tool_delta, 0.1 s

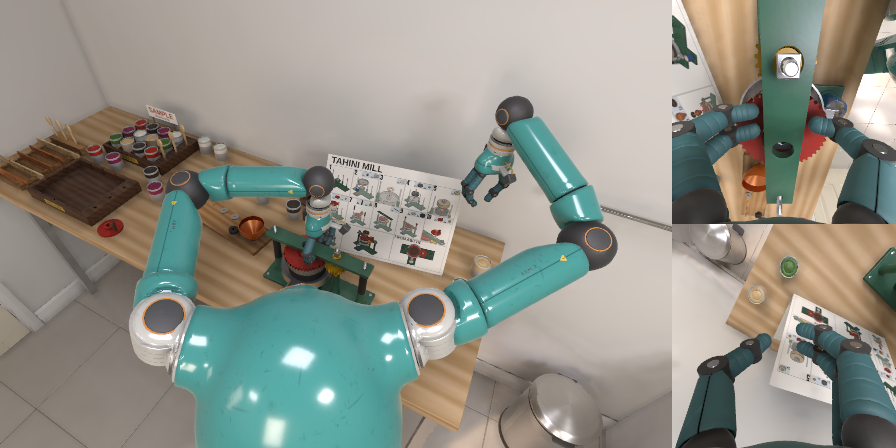R 386 614 711, 0 100 0, -98 0 -19, 27, tips 0 -23 146, 12 21 146, -12 22 147. L -26 761 647, -1 100 -2, -45 -2 -89, 49, tips 0 34 131, 12 -32 131, -12 -32 131. Base. Camera 926, 2 71 70, 100 -3 0

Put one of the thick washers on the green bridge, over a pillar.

R500500500500500500501t500500500i500500500m500500500 L500500494500500500501t500500500i500500500m500500500 B500500500
